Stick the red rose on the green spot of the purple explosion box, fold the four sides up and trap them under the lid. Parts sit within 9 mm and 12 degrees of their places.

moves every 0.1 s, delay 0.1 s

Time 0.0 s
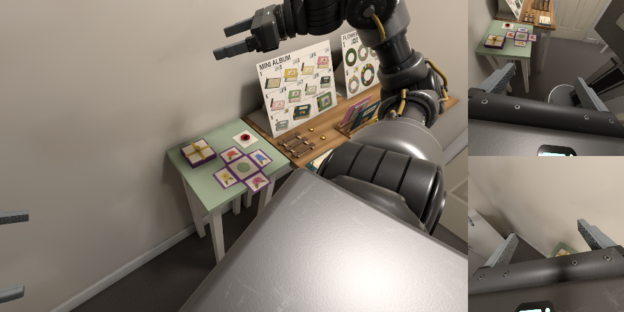C547 R494552389408535516516496599110e599571361 L424588286576549543547505412110e364576198 E450547

hold
B500500498
B500500493
B501500485
B501500476
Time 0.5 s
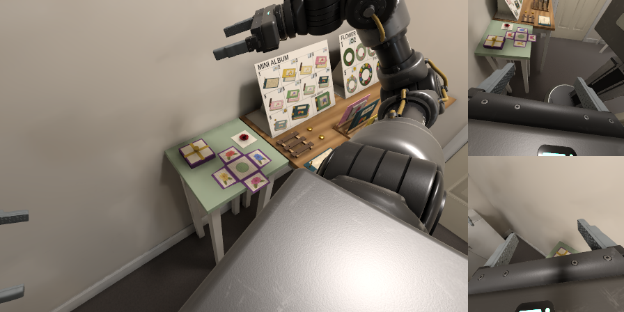C547 R494552389408535516516496599110e598571362 L424588286576549543547505412110e364576197 E450547

R501500501 B502500469
R502500500 L501500501 B502500463
B502500456
B503500450
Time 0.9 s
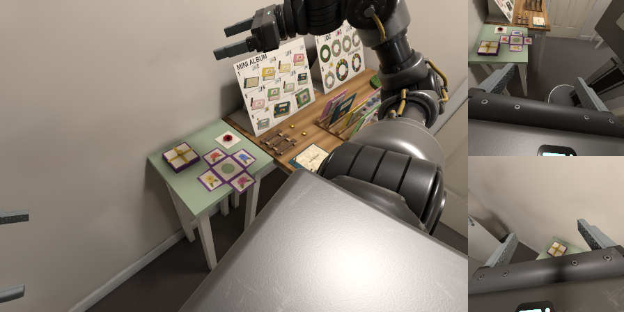C547 R494552389408535516516496599110e597571362 L424588286576549543547504412110e364576195 E450547

R501499500 B503500443
R501500501 B503500438
B504500433
L501499500 B504500429
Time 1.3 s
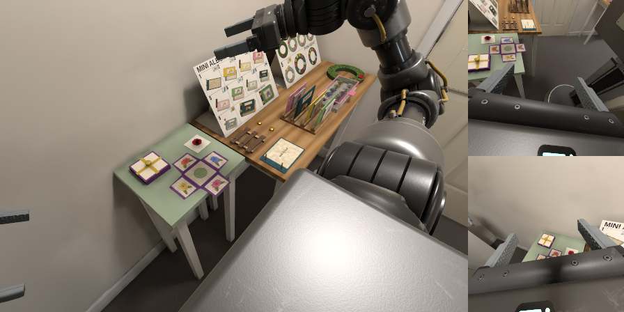C547 R494552389408535516516496599110e599571361 L424588286576549543547505412110e364576198 E450547

B504500424
L501500500 B504500420
B505500419
R501500500 B505500417
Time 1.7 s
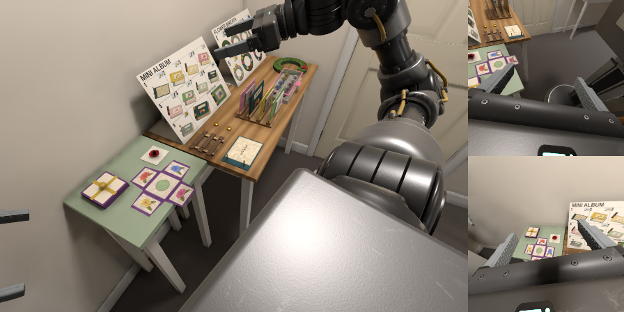C547 R494552389408535516516496599110e595571363 L424588286576549543547504412110e365576194 E450547

L500500500 B504500415
B504500414
B505500415
B505500415
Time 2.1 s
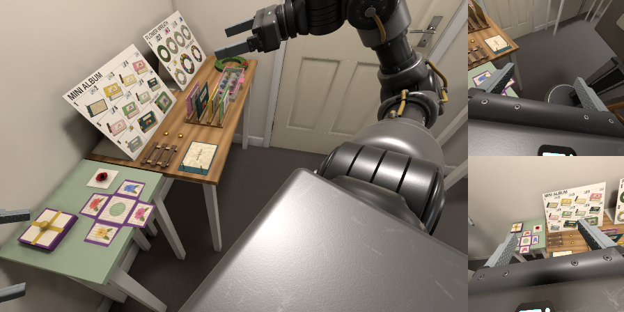C547 R494552389408535516516496599110e598571361 L424588286576549543547505412110e364576198 E450547

B504500417
B504500420
B505500422
B505500426
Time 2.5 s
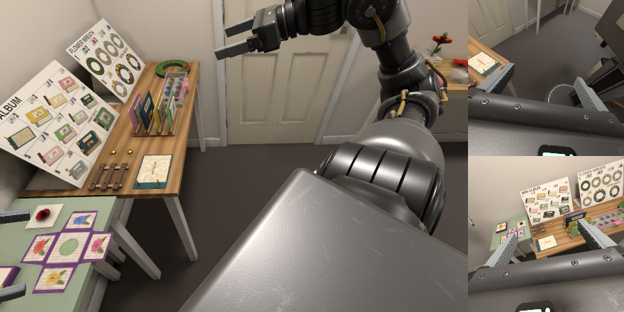C547 R494552389408535516516496599110e599571361 L424588287576549543547505412110e364576198 E450547

B504500431
B503500435
B503500440
B503500447
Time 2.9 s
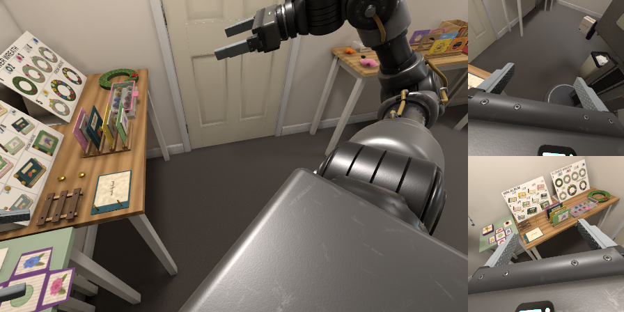C547 R494553389408535516516497599110e599571361 L424588286576549543547504412110e364576198 E450547

R499499499 L499500499 B503500452
B502500459
L499500499 B502500466
R499500499 B502500473
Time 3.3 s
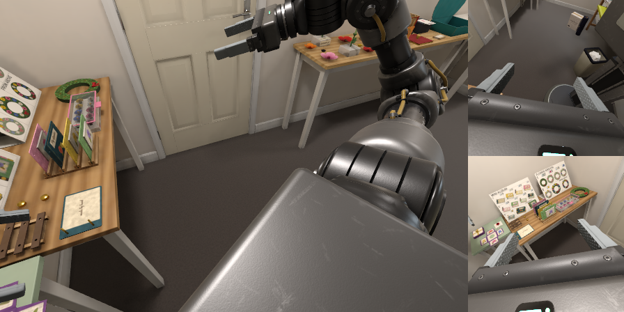C547 R494552389408535516516497599110e599571361 L424588286576549543547504412110e364576198 E450547

B501500481
B501500488
R499500499 L499500499
hold
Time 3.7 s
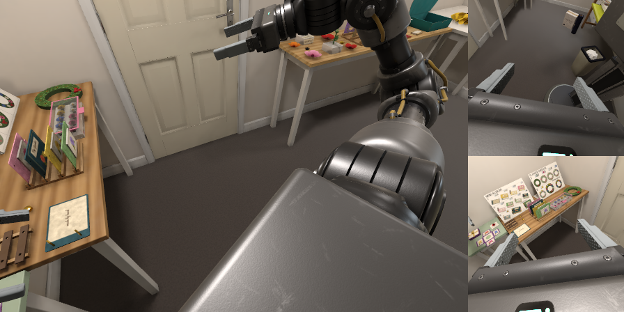C547 R494552389408535516516496599110e598571361 L424588286576549543547505412110e364576198 E450547

hold
hold
hold
E502500
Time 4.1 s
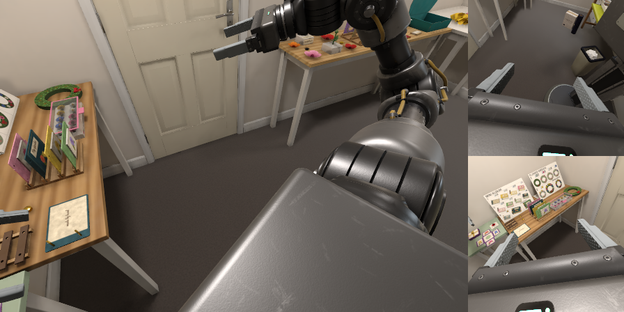C547 R494553389408535516516496599110e599571361 L424588286576549543547505412110e364576198 E450547

E516500
E540499
E571499
E602498
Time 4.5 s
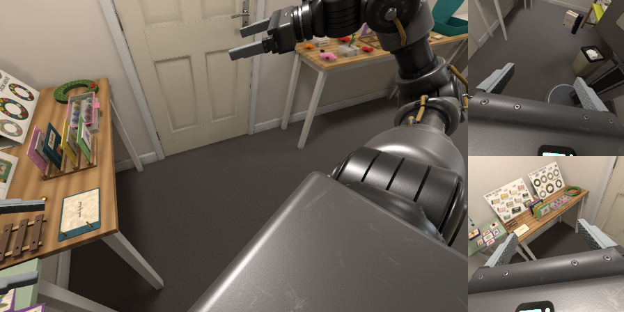C547 R508553389410535524525496597110e610571351 L429588293580549535538505408110e361576211 E455547

E628498
E647497
E658497
E661497
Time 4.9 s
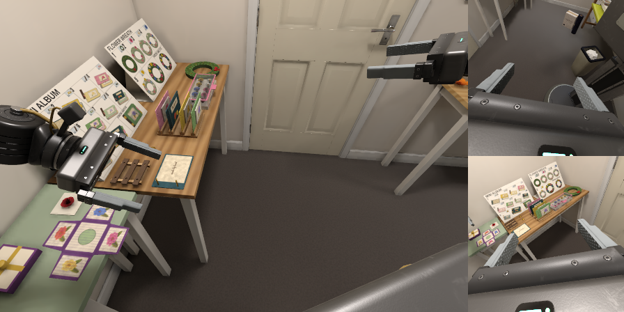C547 R587553363436535568572496570110e654571278 L469588322587549489485505401110e369576287 E486547

E656498
E641498
R500500499 E617498
E587499
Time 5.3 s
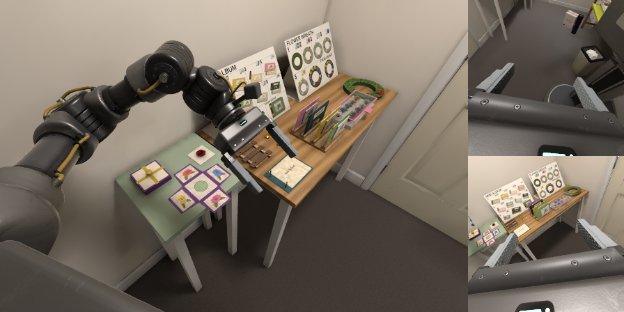C546 R647553284491535593599496511110e648571175 L529588324562549438427505431110e428576358 E524546

E554499
hold
hold
hold
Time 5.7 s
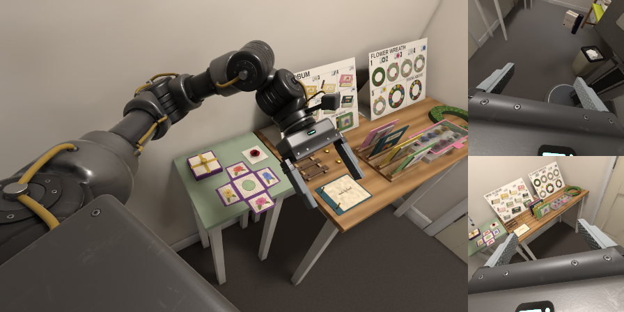C546 R654553247513535593599496487110e629571142 L549588314545549425413505451110e459576372 E538546

hold
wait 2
R502519499500503499460 L493503509501498510460
R503539499500506499460 L486505519501495522460e501471505
R498555504499506502460 L480508530503492530460e499450508
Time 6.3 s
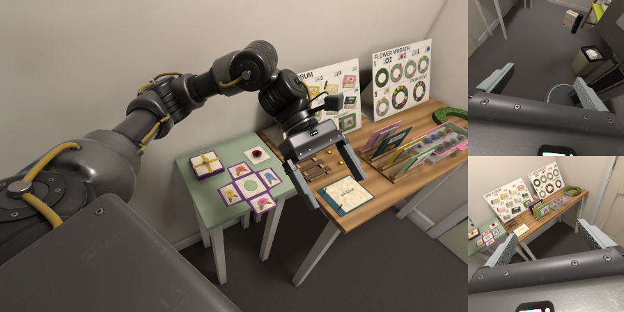C546 R654555246515535592599496486110e628573141 L549588315543551425413501451110e461575372 E538546

R489560513499504506460 L478510536505489534460e499439506
R478556524499500511460 L477512542507486534464e501438501
R469550532499498515460 L478513547509484533500e506441498
R462543539498495518460 L479516554511481531500e508443494
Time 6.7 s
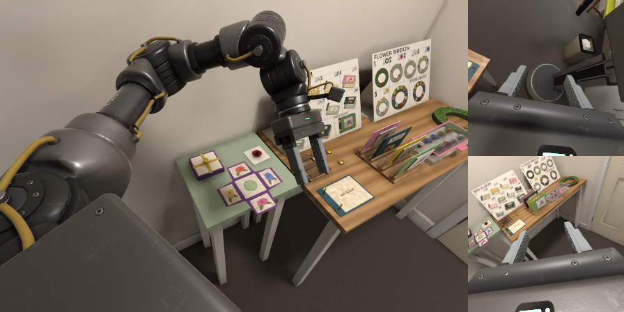C546 R649579253516538591598505481052e624587141 L540593331525572435431466436070e461549374 E538546

R460536541498493518460 L482517556512480528500e510449492
R463527537498493516470e520470512 L486517552513480522500e509458491
R469518530498494513500e520469513 L490515544512483515500e508469492
R473514525499494512500e517483518 L492514538511484512500e507476493
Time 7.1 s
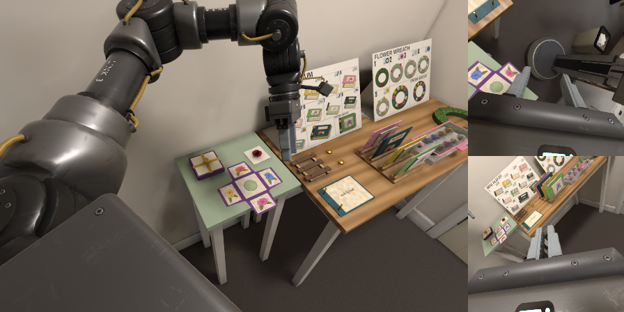C546 R636592266501542591596525487001e629581144 L534598349513586450462458418056e463535371 E538546

R471513527499494512500e514518530 L493516540511483510500e506480494
R467514532498493513500e512541544 L493520546513479509500e503487495
R462515538498491513500 L492523551514475508500e500497499
R457516542498490514500 L491527556515471506500
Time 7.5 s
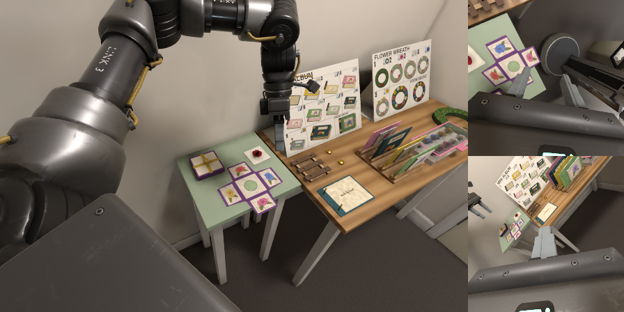C546 R624598277487543589591540494000e635584156 L531605366510594467489468406056e466527369 E538546

R452515546497489515500 L490531558515468503500
R450514546497488514500 L489535555514465500500
R450514546498488513500 L490536551514464498500
R450514545498488511500 L490537545513464496500
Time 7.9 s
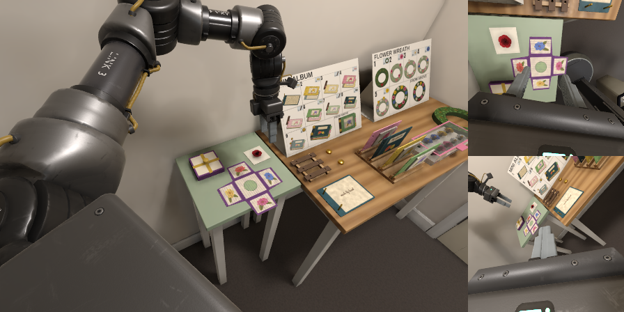C546 R606604295466541584582558505000e637601181 L527616388513599490532486406056e463532371 E538546

R450514544498488510500 L491539541512464494500
R450513543498488507500 L490543536511464493500
R449514543499488505500 L491546531511465492500
R448514542500488503500 L496547520511473494500
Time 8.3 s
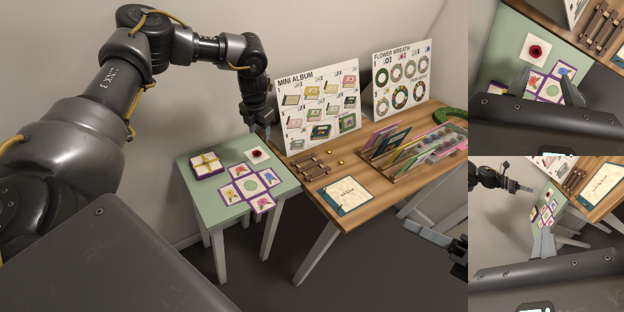C546 R587609312447537576571568516000e632611205 L523631404518597513572496430056e457544374 E538546

R448516541500487500500 L500543510510482497500
R449518539500487496500 L503528502507491499500
R450521537501486492500
R450526533501485485500
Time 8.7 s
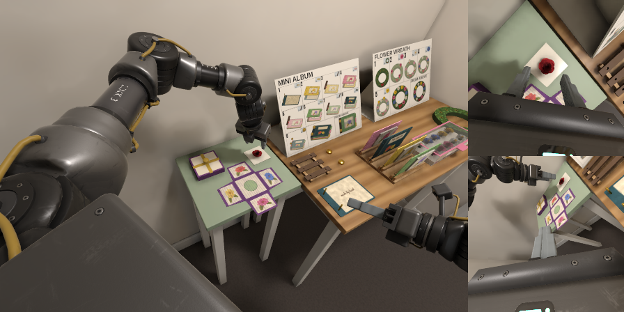C546 R564617331433538564567568530000e621614234 L522647410517594531588500453056e457555374 E538546

R453531528502484478500 L500500499
R460538520502483472500
R470542512502484468500
R480548504501485466500
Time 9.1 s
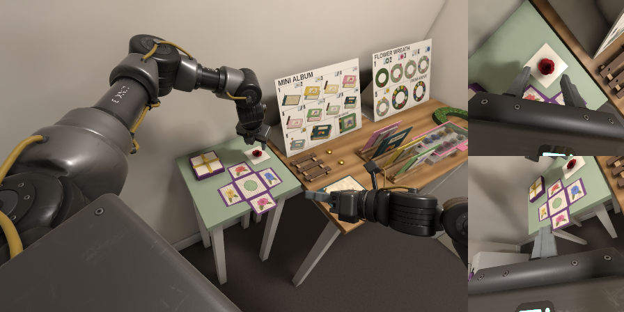C546 R546630341435557550575545548000e613606254 L522648410517593531588499453056e458555374 E538546

R487552498501487467500e479489529
R492559495501490470500e478502518
R495564495502494475500
R497560498502498483500
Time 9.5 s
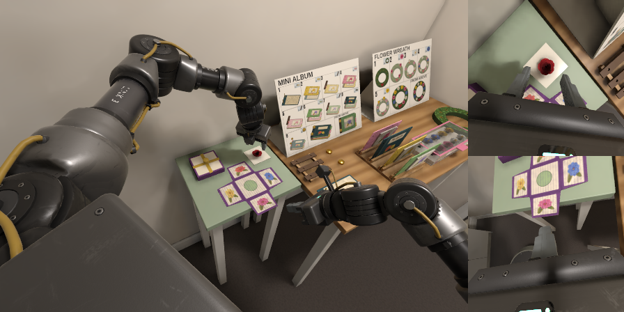C546 R541648341454578542579514560000e607604262 L522647410517593531588499453056e458555374 E538546

R499548500503501492500
R499527501503502497500 L499500500
R500510500
hold
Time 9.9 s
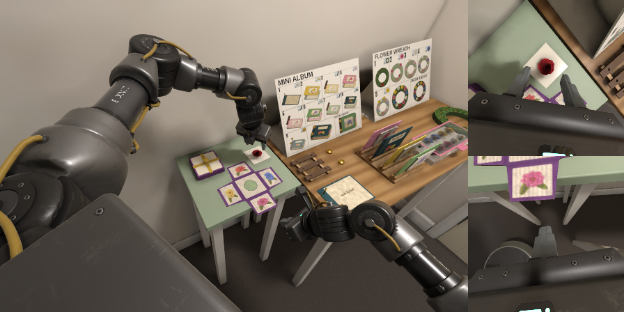C546 R540668341466583544579500561000e601611261 L522647410517593531588499453056e457555374 E538546

hold
hold
L501499499
L501501499
R500500500 L503510501500500501500
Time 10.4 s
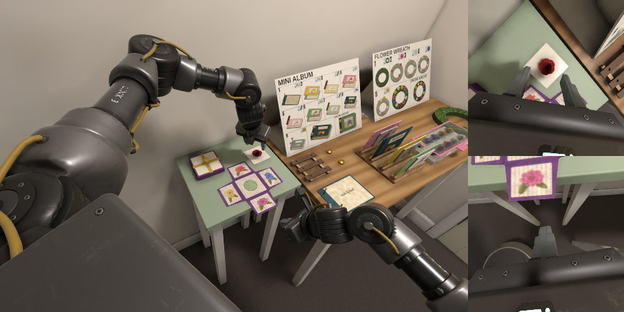C546 R540667341466583545579500561000e602611260 L522648410517594531588499453056e457555374 E538546

L504522504
L506529505
L505528505
L503521503
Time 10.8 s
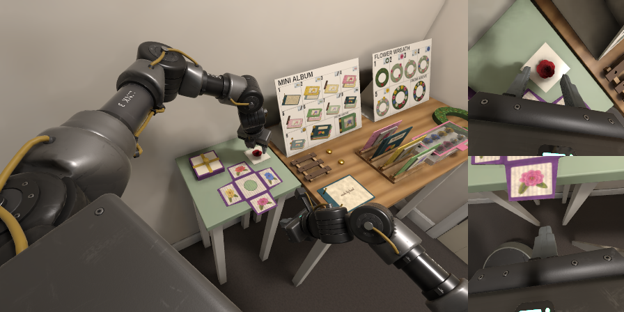C546 R540668341466583545579500561000e602611260 L524654411516594531588500453056e461560374 E538546

L501513502
hold
L500502500
hold
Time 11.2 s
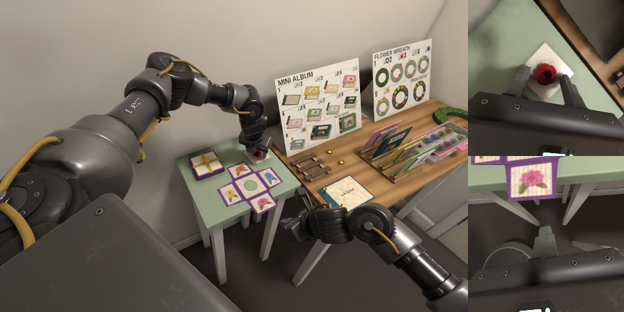C546 R540667341466583545579500561000e602611260 L525661412516594531588500453056e463564373 E538546

hold
hold
L500499500500500500475
hold
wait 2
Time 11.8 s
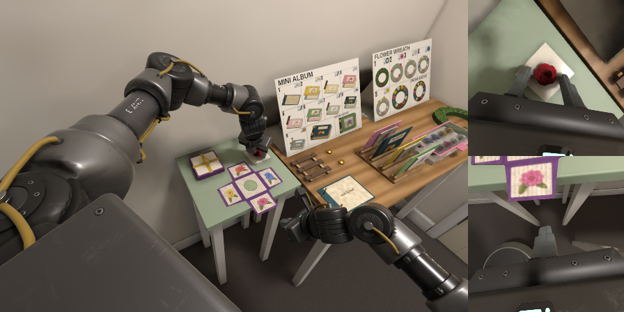C546 R540667341466583545579500561000e602611260 L525661412516594531588500453046e463564373 E538546

hold
hold
L500500500499501497495
L500500500496502492500
L499491499495501490500
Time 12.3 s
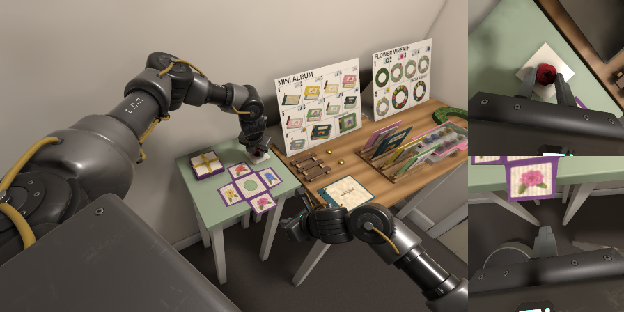C546 R540668341466583545579500561000e602611260 L525661412517594531588499453035e462564374 E538546

L499475497496499495500
L498464488498492501500
L496464475499482506500
L494472464499474507500e516479500
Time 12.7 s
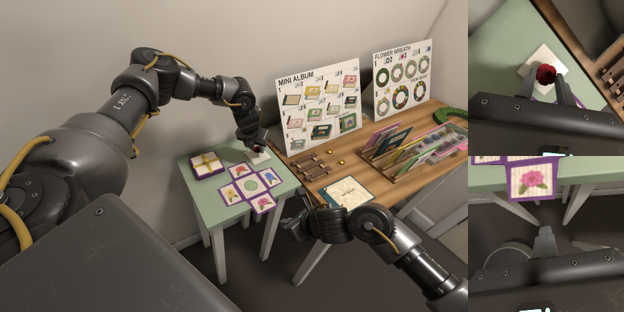C546 R541668341466583544579500561000e602611260 L524653410524594526589490455034e456560374 E538546

Re500500499 L492483460498469507500e524485499
L490493459498468506500e528492498
Re501500500 L490500458500467505500e532490496
L491504457501468504500e537485494
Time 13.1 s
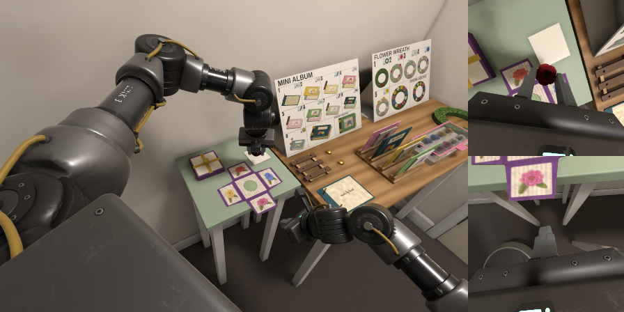C546 R540668341466583545579500561000e602611260 L521646394503595530600498497034e465554374 E538546

L490508456502467503500e544482491
L491514461502471503500e542490490
L493521469503477502500e538502490
L495520480502485501500e525507493
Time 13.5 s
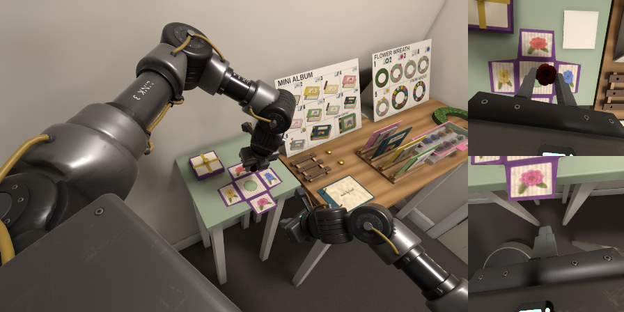C546 R540668341466583545579500561000e602611261 L517649379487594531593501537034e480550371 E538546

L497513490
hold
hold
hold
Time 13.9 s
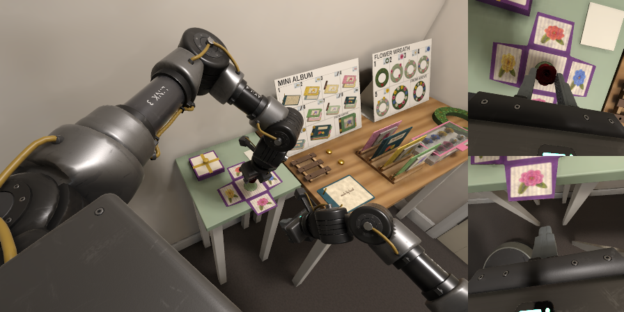C546 R540668341466583545579500561000e602611260 L516654375484594531589500546034e483552369 E538546

L501505500500499500500
L501511499
L500516499
L500515500
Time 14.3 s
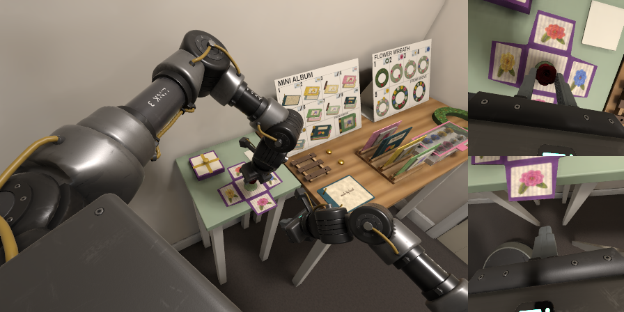C546 R540668341466583545579500561000e602611260 L516657374483594531588500547034e484554369 E538546

L500513500
L500509500
L500508500
L500508500
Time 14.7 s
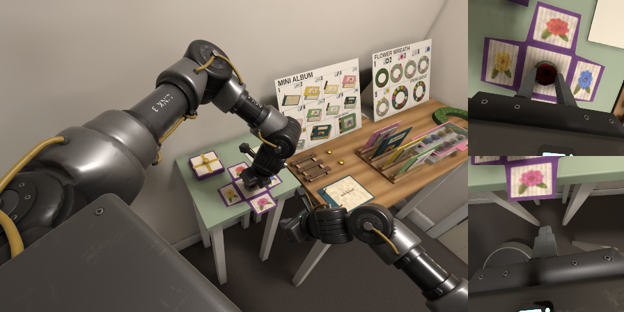C546 R540668341466583545579500561000e602611260 L516661375483594531588500547034e485558369 E538546

hold
hold
hold
L500506500499500500510
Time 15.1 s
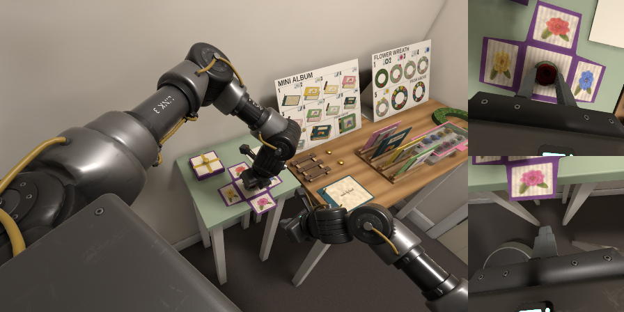C546 R540668341466583545579500561000e602611261 L516662375483593532588500547035e485558369 E538546

hold
hold
hold
L499501502499500499500
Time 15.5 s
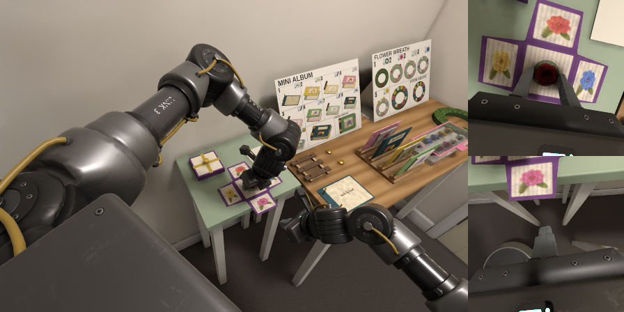C546 R540668341466583545579500561000e602611261 L516663375483594531589501547044e485559369 E538546

L496493507494500496500
L492486514488500493500
L484484519483500491500
L479490517481500490500
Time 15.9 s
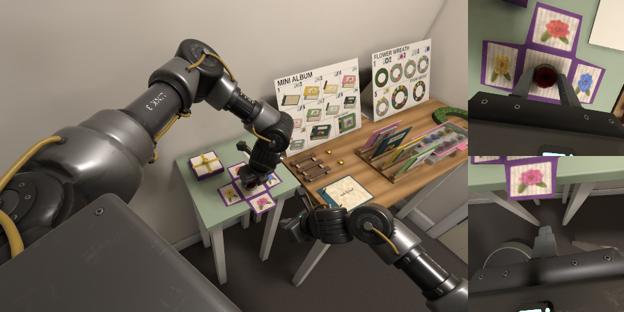C546 R540668341466583545579500561000e601611260 L515660377487596524588500547045e477556371 E538546

R499500500 L478499508483500491500
L482506498488500493500
L490509492493500496500
R501501499 L500507490
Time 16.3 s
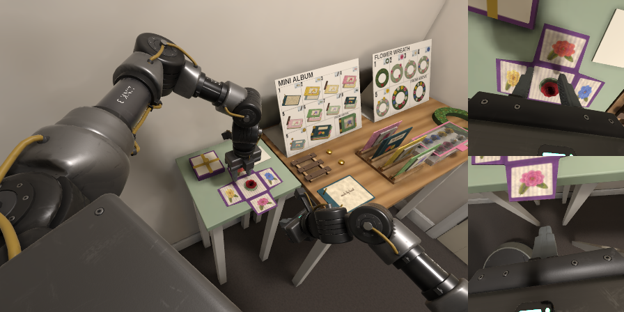C546 R540668341466583545579500561000e602611260 L507659380498600502589500546045e458555374 E538546

L506505487
L508503485e509501500
R500500500500500501500 L505501492e508498501
L503500502
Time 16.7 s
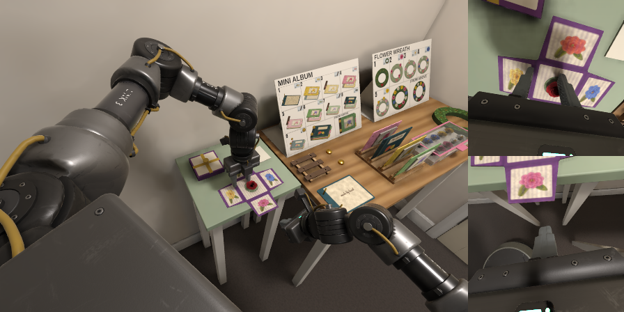C546 R540668341466583545579500561000e602611260 L508661375500600500589500547045e459557374 E538546

L507500510
L515501513
L515503509
L510505503
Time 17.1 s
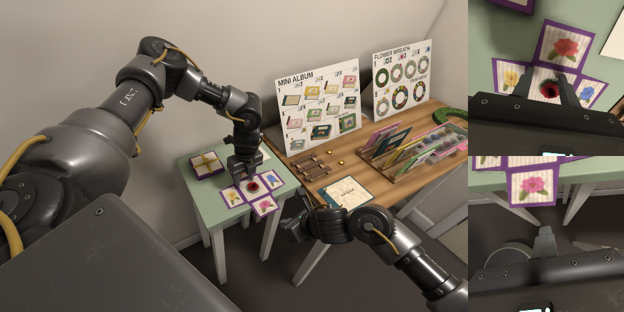C546 R540668341466583545579500561000e602611260 L511662378500600500588500547045e462557374 E538546

L504506500
L501506499
L500504499
hold
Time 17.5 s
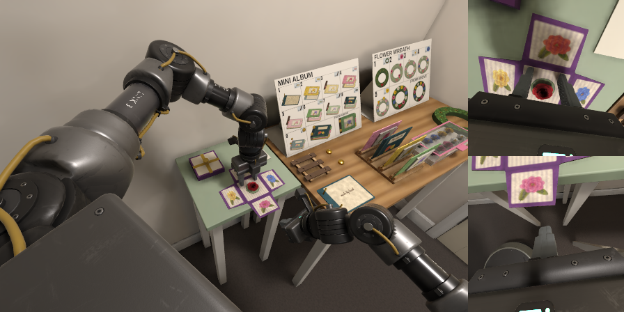C546 R540668341465583545579500561000e602611260 L514663379500600500589500547045e464558374 E538546

hold
R484503512
R470502522
R471489522501500501500
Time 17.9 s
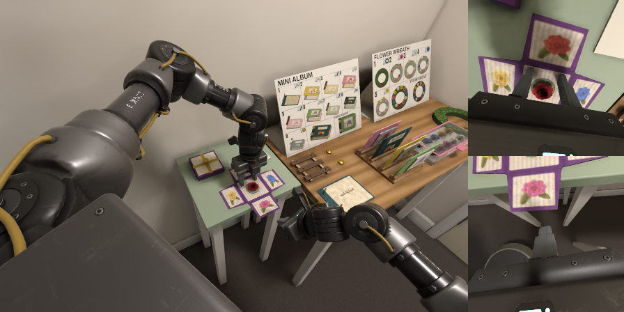C546 R536669344465582545579501561000e600611262 L514663379500600500589500547045e464559374 E538546

R483474516503501502500
R491466514506501504500
R489467519508500506500
R486474526508499506500e492498506 L500503499
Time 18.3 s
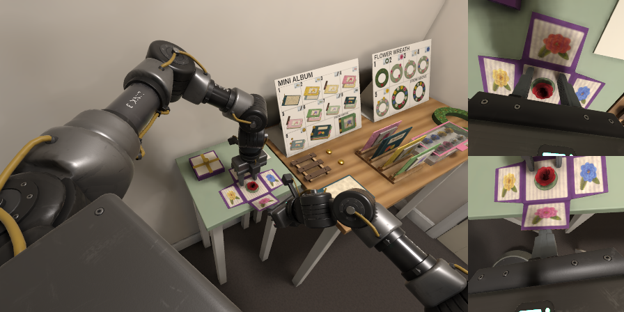C546 R529658351462578550580500560000e594608268 L514663380500600500588500547045e464559374 E538546

R484482530508500506500
R483494533507500506500
R483502534507500505500
R485508529505500504500
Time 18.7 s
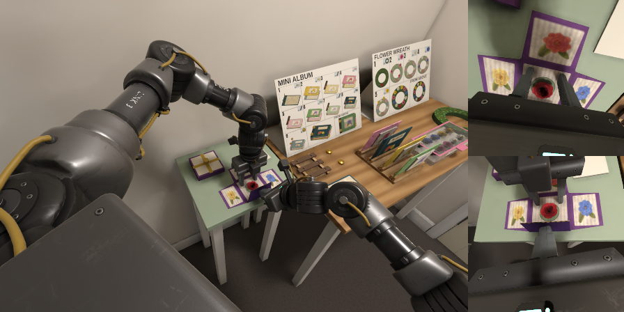C546 R523653362456570556579501561000e590607271 L514663379500600500588500547045e464558374 E538546

R489510522
R495508512502500501500
R500502502501500500500
R507492488498500498500
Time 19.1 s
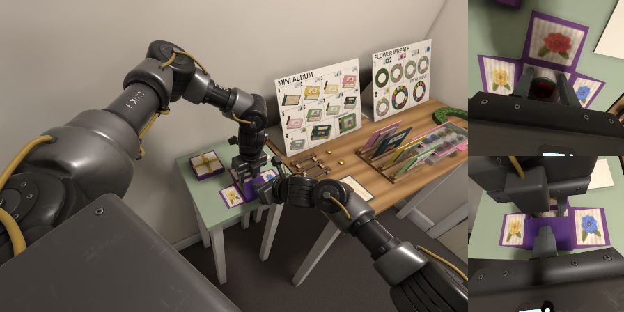C546 R520656369454567559579500561000e583607274 L514663379500600500588500547045e465558374 E538546

R514484474495501497500
R520488462494500495500
R525499455493500494500 L499500499
R529516454492500494500 L500485499
